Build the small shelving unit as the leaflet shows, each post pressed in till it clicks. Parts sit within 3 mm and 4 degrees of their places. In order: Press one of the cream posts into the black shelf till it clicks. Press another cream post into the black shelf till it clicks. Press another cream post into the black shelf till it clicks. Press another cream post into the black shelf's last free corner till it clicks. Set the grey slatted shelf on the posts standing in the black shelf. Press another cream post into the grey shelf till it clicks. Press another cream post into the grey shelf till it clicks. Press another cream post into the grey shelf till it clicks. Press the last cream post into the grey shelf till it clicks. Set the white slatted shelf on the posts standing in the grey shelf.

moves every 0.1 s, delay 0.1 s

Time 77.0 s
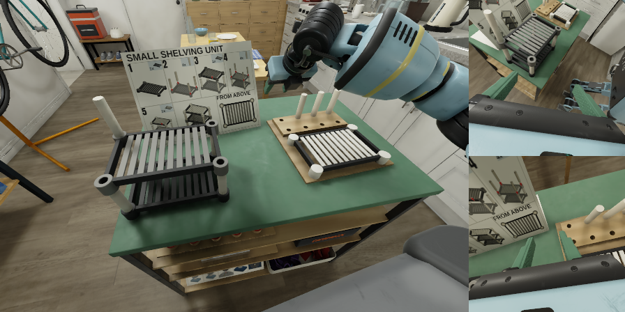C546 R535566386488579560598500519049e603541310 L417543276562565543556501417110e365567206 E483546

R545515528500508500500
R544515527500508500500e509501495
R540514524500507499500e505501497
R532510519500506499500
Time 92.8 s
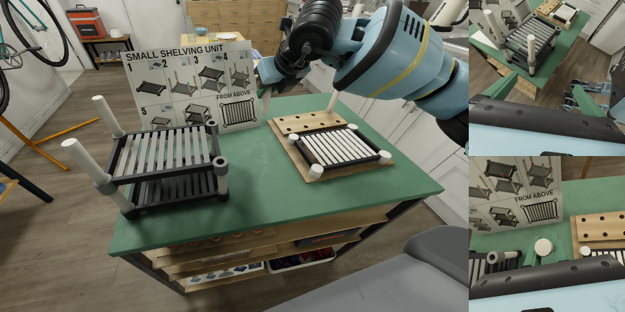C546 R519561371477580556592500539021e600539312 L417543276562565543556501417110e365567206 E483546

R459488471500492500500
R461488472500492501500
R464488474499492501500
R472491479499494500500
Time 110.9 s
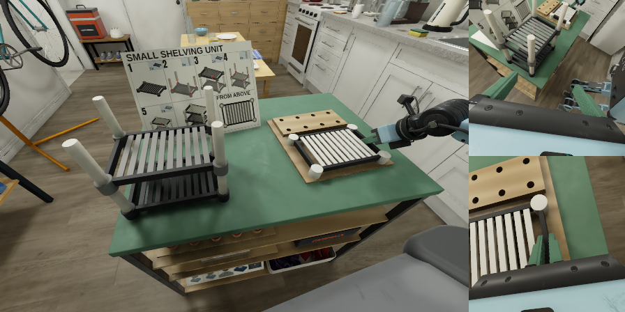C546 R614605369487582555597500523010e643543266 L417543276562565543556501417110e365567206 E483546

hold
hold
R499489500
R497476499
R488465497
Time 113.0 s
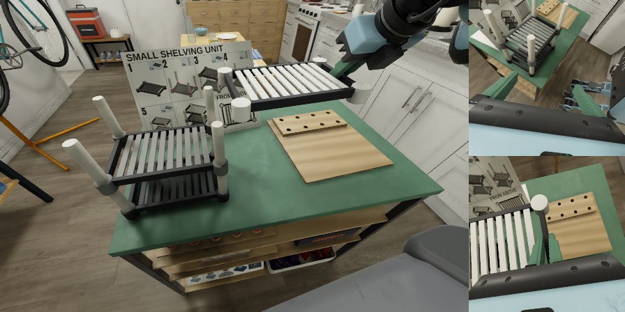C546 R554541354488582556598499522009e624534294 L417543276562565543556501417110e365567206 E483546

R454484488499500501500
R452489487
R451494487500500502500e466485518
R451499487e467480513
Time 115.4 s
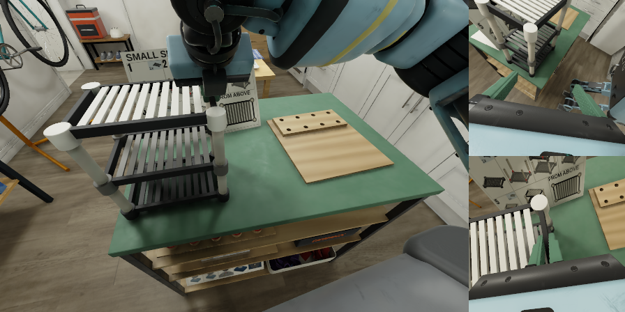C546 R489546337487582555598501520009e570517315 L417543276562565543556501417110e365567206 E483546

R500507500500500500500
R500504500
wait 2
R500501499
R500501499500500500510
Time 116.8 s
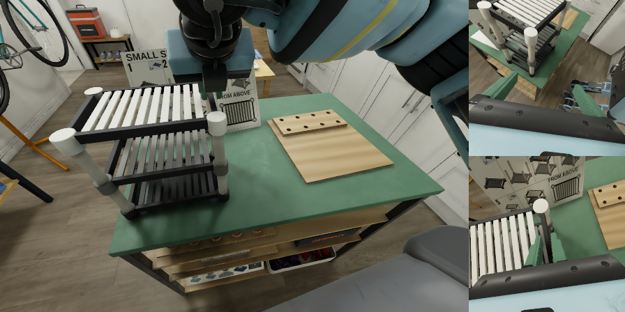C546 R489543337488582555598501520017e570516315 L417543276562565543556501417110e365567206 E483546

R524479486e522480490
R529483483500500500528e528481488
R526488485e523489491
R519493489
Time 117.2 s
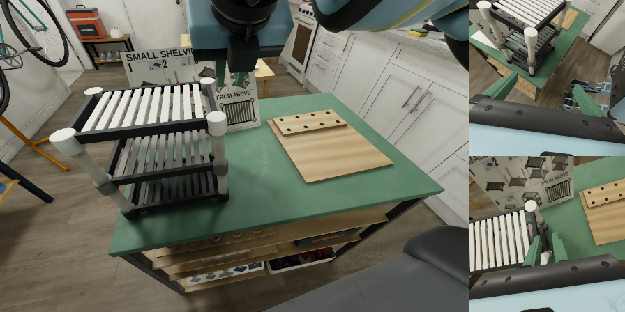C546 R499534331488582556598501520029e578509311 L417543276562565543556501417110e365567206 E483546

R509497494
hold
R500500500
hold
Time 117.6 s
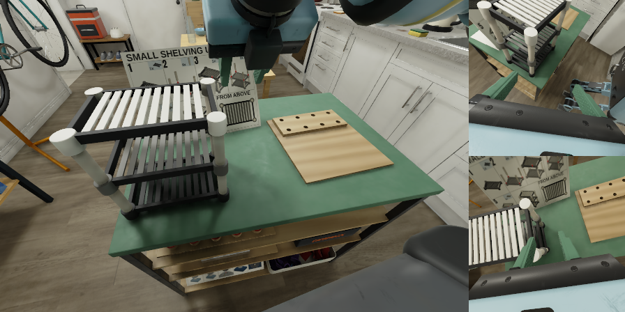C546 R503533328488582555598501520045e583508310 L417543276562565543556501417110e365567206 E483546

hold
hold
hold
hold
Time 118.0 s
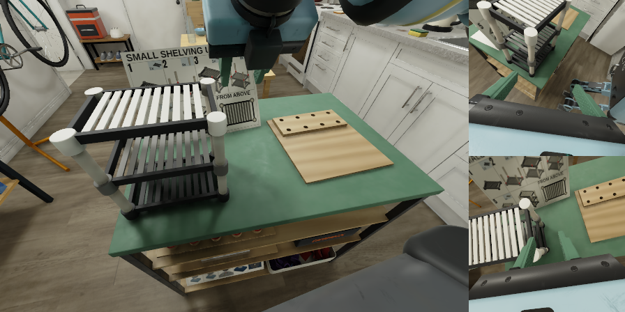C546 R503533329488582555598501520045e583508310 L417543276562565543556501417110e365567206 E483546

hold
hold
hold
hold
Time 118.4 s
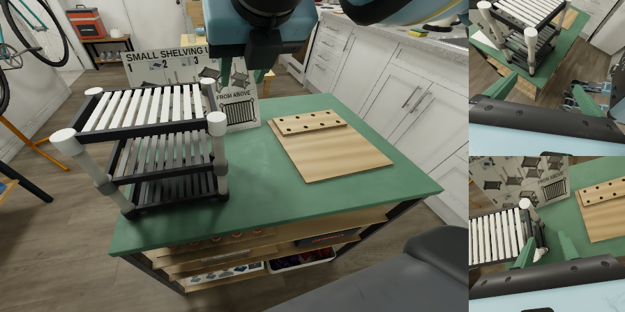C546 R503533329488582555598501520045e583508310 L417543276562565543556501417110e365567206 E483546

done
